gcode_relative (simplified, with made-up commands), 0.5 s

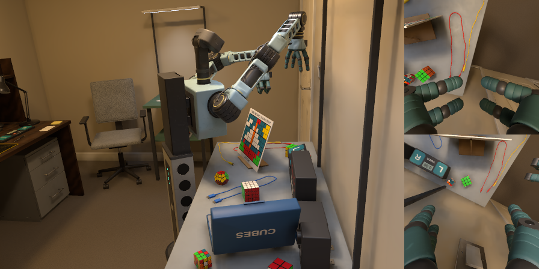R 510 -54 450, 0 0 -100, 0 100 0, 112, tips 19 -66 131, 19 66 131, -19 66 131, -19 -66 131. L 442 169 283, 0 0 -100, 25 97 0, 23, tips 19 20 109, 19 -20 109, -19 -19 109, -19 20 109. Base. Camera -398 -1493 701, 26 91 -32, 95 -30 -8

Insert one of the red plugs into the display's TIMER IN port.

T1 G91 G1 X-1.4 Y16.6 Z-78.5 A0.1 B-0.4 C-2.1 S77.0
T1 M100 (thumb) 0.0 21.4 0.3
T1 M100 (index) 0.0 -20.5 0.3
T1 M100 (middle) 0.0 -20.5 0.3
T1 M100 (ring) 0.0 20.5 0.3
T2 G91 G1 X0.0 Y0.1 Z0.0 A0.0 B0.0 C0.0 S23.3
